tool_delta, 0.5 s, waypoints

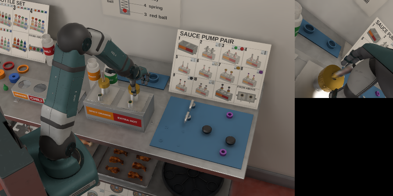R -73 1184 1234, 0 100 -1, 51 1 86, 64, tips 12 6 124, 21 84 126, 4 85 126. Base. Camera 1350, -2 71 70, 100 3 0

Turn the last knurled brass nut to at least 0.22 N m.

R543463499499501490497t504503500i500501500m500500500 B500500500
